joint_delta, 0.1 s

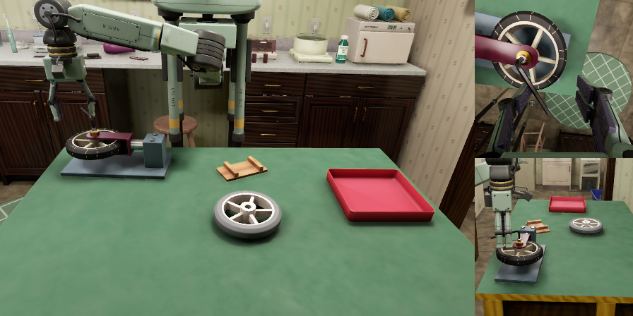R joints -4 113 78 88 67 102 -95, 595 -361 143, 1 0 -100, 11 -99 0, 70. Torso joints 593. Base. Camera 1481 -32 486, -87 11 -48, 10 99 4

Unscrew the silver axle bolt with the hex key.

R564493534381527511578499 B500500500
